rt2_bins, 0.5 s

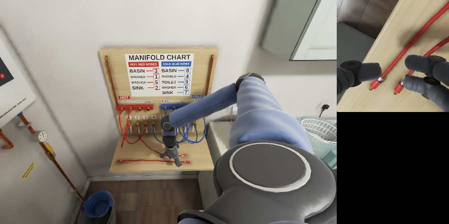R 520 -585 80, 3 -23 -97, 95 -30 10, 29, tips 0 -27 159, 15 25 160, -15 25 160. Base. Head -48 37. Camera 113 -75 977, 53 -59 -60, -74 -67 0

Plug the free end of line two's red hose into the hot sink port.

0 102 82 99 131 131 59 207 128 128 128 128 128 128 128 128 128 128 128 128 128 128
